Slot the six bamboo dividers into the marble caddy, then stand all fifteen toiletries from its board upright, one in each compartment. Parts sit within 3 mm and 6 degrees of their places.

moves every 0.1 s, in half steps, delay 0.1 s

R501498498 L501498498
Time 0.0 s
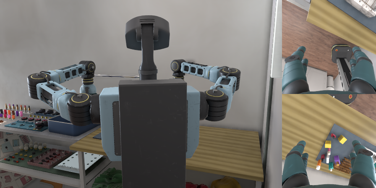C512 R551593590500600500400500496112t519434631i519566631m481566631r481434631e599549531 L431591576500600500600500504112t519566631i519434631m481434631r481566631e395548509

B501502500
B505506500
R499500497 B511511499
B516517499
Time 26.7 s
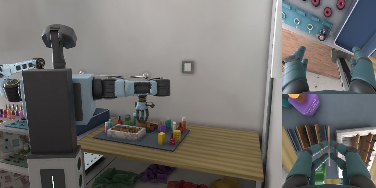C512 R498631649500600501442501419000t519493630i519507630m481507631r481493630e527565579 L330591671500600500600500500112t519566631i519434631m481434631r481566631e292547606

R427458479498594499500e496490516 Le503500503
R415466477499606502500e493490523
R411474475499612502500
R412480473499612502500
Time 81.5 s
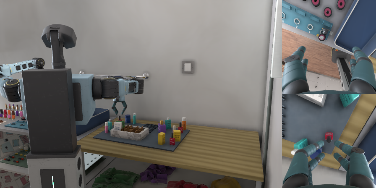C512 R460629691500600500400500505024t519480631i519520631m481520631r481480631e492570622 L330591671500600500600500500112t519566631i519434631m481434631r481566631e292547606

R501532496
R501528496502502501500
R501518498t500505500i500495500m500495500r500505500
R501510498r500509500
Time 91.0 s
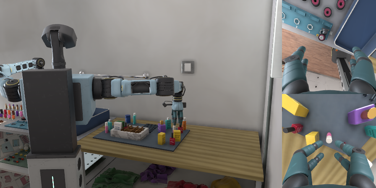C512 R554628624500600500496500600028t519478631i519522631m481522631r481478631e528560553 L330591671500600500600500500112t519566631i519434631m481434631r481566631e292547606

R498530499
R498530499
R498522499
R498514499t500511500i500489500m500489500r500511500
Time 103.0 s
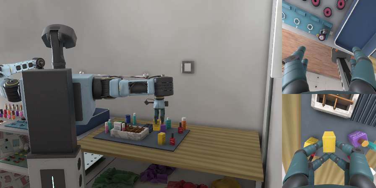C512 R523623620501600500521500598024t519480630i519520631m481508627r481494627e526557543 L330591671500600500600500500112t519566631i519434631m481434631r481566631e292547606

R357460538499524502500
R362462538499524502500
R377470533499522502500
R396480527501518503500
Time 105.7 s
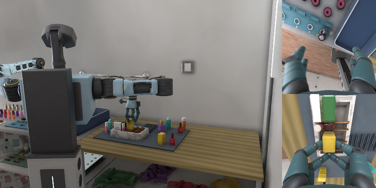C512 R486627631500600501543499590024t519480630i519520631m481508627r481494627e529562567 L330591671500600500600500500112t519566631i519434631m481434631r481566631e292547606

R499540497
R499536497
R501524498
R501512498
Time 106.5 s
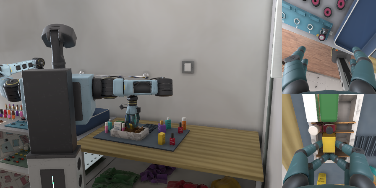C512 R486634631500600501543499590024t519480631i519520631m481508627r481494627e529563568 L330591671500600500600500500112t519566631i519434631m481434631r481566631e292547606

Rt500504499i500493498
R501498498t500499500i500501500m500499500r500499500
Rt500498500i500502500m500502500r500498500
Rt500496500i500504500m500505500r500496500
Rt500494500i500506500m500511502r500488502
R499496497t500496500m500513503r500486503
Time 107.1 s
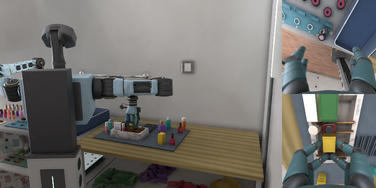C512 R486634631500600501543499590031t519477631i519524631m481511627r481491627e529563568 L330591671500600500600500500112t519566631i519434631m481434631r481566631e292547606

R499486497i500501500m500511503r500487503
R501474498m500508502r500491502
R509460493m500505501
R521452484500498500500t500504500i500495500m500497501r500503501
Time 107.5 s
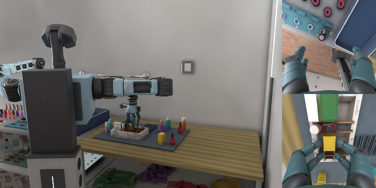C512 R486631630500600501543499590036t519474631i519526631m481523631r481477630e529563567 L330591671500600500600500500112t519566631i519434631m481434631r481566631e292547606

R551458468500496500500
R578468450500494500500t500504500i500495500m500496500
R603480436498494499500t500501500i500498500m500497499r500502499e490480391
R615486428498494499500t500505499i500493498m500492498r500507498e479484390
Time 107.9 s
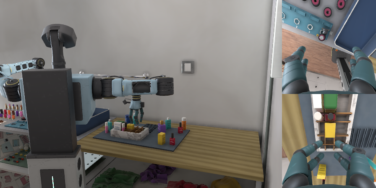C512 R496624624500600502541499591027t519478631i519521631m481520631r481480631e528559552 L330591671500600500600500500112t519566631i519434631m481434631r481566631e292547606

R620492425498492499500t500501500i500498500m500497500r500503500
R620492425498492499500t500504499i500494498m500494498r500506498
R620492425498492499500t500500501i500502501m500504501r500496501
R620492425499492497500r500496501
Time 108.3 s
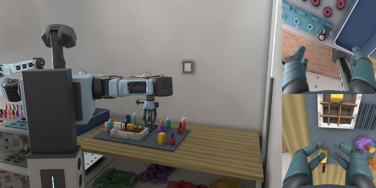C512 R517623611499600501536499593020t519481630i519517630m481515630r481485630e523555533 L330591671500600500600500500112t519566631i519434631m481434631r481566631e292547606

R617494427499492497500e471494446
R610496430499492497500e476500457
R595500440
R578506450499496497500
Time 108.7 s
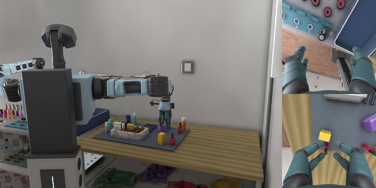C512 R538622599499600501532499595023t519480631i519520631m481519631r481481631e518555525 L330591671500600500600500500112t519566631i519434631m481434631r481566631e292547606

R553520467
R530532482498498499500
R512534492498498499500
R504526495
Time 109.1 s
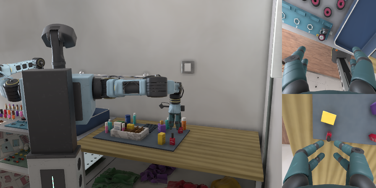C512 R547626593499600500530500595023t519480631i519520631m481520631r481480631e518555525 L330591671500600500600500500112t519566631i519434631m481434631r481566631e292547606

R499514497
hold
hold
hold
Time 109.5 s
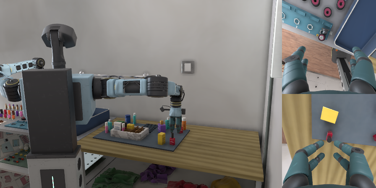C512 R547628593500600500530500595023t519480631i519520631m481520631r481480631e518555525 L330591671500600500600500500112t519566631i519434631m481434631r481566631e292547606

R501508498
R501518498501502498500
R501528498
R498532499
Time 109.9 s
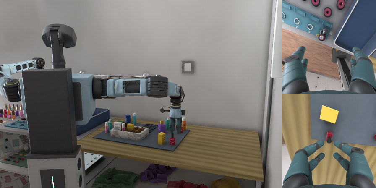C512 R548631593500600500531500595023t519480631i519520631m481520631r481480631e518555525 L330591671500600500600500500112t519566631i519434631m481434631r481566631e292547606

R498528499
R499518497t500505500i500495500m500495500r500505500
R499510497
R499506497t500506500i500495500m500495500r500505500
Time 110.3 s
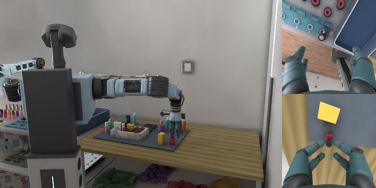C512 R548635593501600500531500595019t519483631i519518631m481518631r481482631e519555526 L330591671500600500600500500112t519566631i519434631m481434631r481566631e292547606

Rt500506500i500495500m500495500r500505500
Rt500504500i500495500m500495500r500505500
Rt500503498i500495498m500495498r500505498
Rt500507496i500489495m500491495r500509495
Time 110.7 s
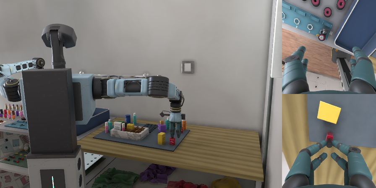C512 R548636593501600500531500595011t519487632i519514631m481511631r481489631e519555527 L330591671500600500600500500112t519566631i519434631m481434631r481566631e292547606

Rt500509496i500486494m500489495r500511495
R498496499i500486494m500491496r500509496
R498484499t500509496i500485493m500492496
R499468497r500507496e495502492
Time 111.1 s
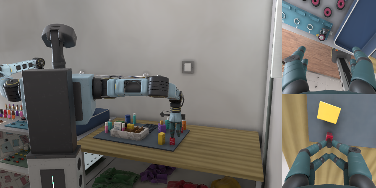C512 R548635593501600500531500595009t519488630i519513631m481506628r481494628e519555526 L330591671500600500600500500112t519566631i519434631m481434631r481566631e292547606

R496444499e492498488
R494428500e492498488
R483422506
R469428514499498502500
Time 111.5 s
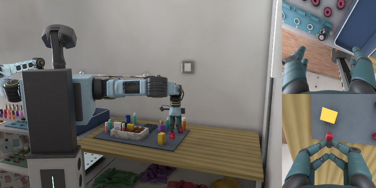C512 R547626593501600500531499595009t519488630i519513630m481506628r481494628e518555524 L330591671500600500600500500112t519566631i519434631m481434631r481566631e292547606

R448440523499496502500
R428450533499494502500
R406462546500494500500
R388472554500494500500e519504529
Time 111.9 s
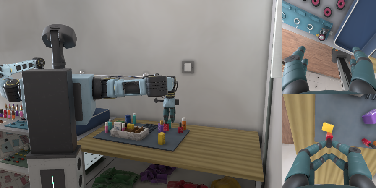C512 R535614600501600500528500596009t519488630i519513630m481506628r481494628e518553525 L330591671500600500600500500112t519566631i519434631m481434631r481566631e292547606

R375484560500492500500e528512545
R367494563499490502500
R367500565501490503500
R370504562501492503500
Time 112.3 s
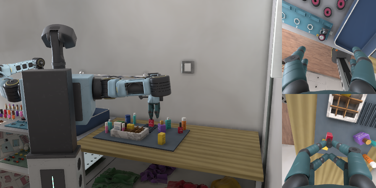C512 R512613611501600500523500597009t519488630i519513630m481506628r481494628e524555536 L330591671500600500600500500112t519566631i519434631m481434631r481566631e292547606

R385506555501494503500
R404510545501494503500
R430518532
R454526519
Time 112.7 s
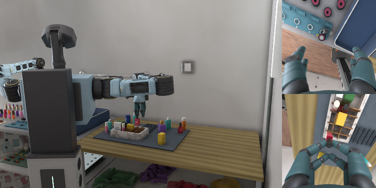C512 R495614620501600500519500598009t519488630i519513630m481506628r481494628e528557551 L330591671500600500600500500112t519566631i519434631m481434631r481566631e292547606

R478528509
R490524503502498501500
R498516499
R499508497
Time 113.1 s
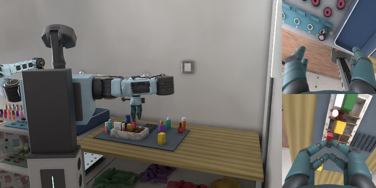C512 R492619621500600500519500598009t519488630i519513630m481506628r481494628e529558554 L330591671500600500600500500112t519566631i519434631m481434631r481566631e292547606

R499502497500500500500
R499500497
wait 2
R499508497503498499500
R500516496505498498500
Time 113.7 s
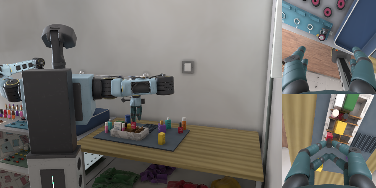C512 R492620621500600500518500598009t519488630i519513630m481506628r481494628e529558554 L330591671500600500600500500112t519566631i519434631m481434631r481566631e292547606

R500522496
R500522496
R501528498
R500532500
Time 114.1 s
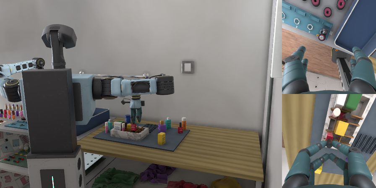C512 R492624621501600502517498598009t519488630i519513630m481506628r481494628e528558554 L330591671500600500600500500112t519566631i519434631m481434631r481566631e292547606

R500536500
R499536497
R499530497
R499520497
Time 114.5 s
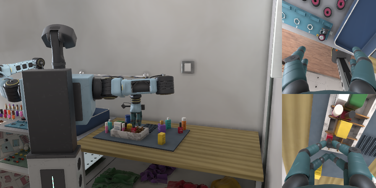C512 R492630621501600502517498598009t519488630i519513630m481506628r481494628e529558556 L330591671500600500600500500112t519566631i519434631m481434631r481566631e292547606

R499510497
hold
hold
hold
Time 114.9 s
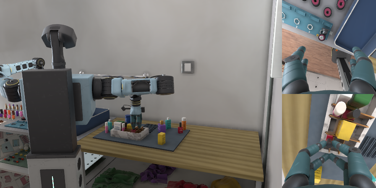C512 R492632621501600502518498598009t519488630i519513630m481506628r481494628e529559556 L330591671500600500600500500112t519566631i519434631m481434631r481566631e292547606

Rt500504499i500492497m500496499r500504499
R501496498t500499500i500500501m500499500r500499500
Rt500498500i500502500m500502500r500498500
Rt500497500i500504500m500504500r500496500
hold
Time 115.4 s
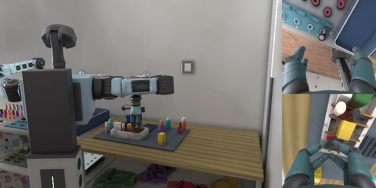C512 R492632621501600502517498598013t519486631i519515631m481507628r481492628e529559556 L330591671500600500600500500112t519566631i519434631m481434631r481566631e292547606

R499496497m500504500
R499486497t500498500m500505501r500495501
R500470500m500506502r500494502
R509456504500498500500t500498500m500506502r500494502
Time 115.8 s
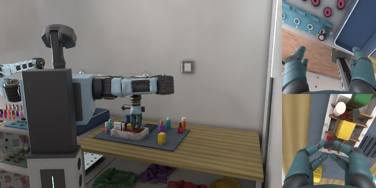C512 R492631621501600502518498598017t519484631i519517631m481511629r481489628e529558555 L330591671500600500600500500112t519566631i519434631m481434631r481566631e292547606

R521450512500496500500t500493500i500506500m500510502r500490502
R553458529498492499500i500507500m500509501r500491501
R584468549498488499500t500495500
R610480565497486501500
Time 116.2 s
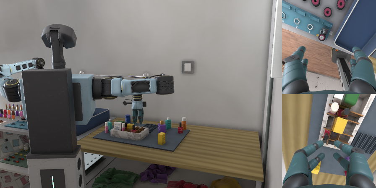C512 R498623625501600502514498599029t519477631i519522631m481522631r481478631e529558555 L330591671500600500600500500112t519566631i519434631m481434631r481566631e292547606

R623486572499484502500
R626490573500484500500
R625492571501484498500
R611496563501484498500
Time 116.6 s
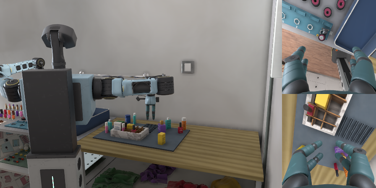C512 R519620638499600500505500600032t519476631i519524631m481524631r481476631e529560563 L330591671500600500600500500112t519566631i519434631m481434631r481566631e292547606

R594502552501486498500
R566518535
R539530521501496496500
R518534509
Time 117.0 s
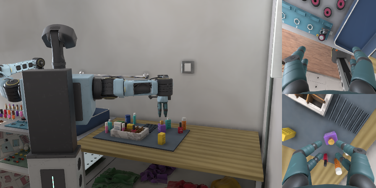C512 R535622647499600500497500600032t519476631i519524631m481524631r481476631e528563570 L330591671500600500600500500112t519566631i519434631m481434631r481566631e292547606

R506528502501498498500
R501518498
hold
hold
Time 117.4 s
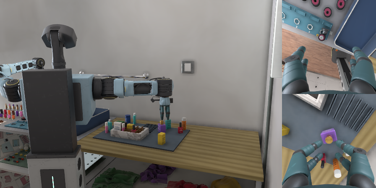C512 R537627647499600500496500600032t519476631i519524631m481524631r481476631e528564571 L330591671500600500600500500112t519566631i519434631m481434631r481566631e292547606

hold
R498506499
R498516499
R498526499
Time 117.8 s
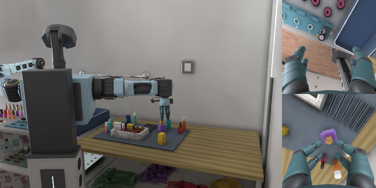C512 R537627648500600500496500600032t519476631i519524631m481524631r481476631e528564571 L330591671500600500600500500112t519566631i519434631m481434631r481566631e292547606

R499530497501500498500
R499524497
R499516497t500505500i500494500m500494500r500505500
R499508497t500511500i500488500m500488500r500511500
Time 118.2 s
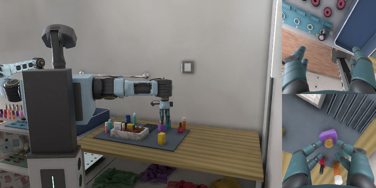C512 R537633648500600500496500600032t519476631i519524631m481524631r481476631e528565572 L330591671500600500600500500112t519566631i519434631m481434631r481566631e292547606

R499504497t500511500i500488500r500511500
Rt500502499i500496499m500496499r500504499
Rt500504498i500491496m500494497r500506497
Rt500508496i500485493m500489495r500510495
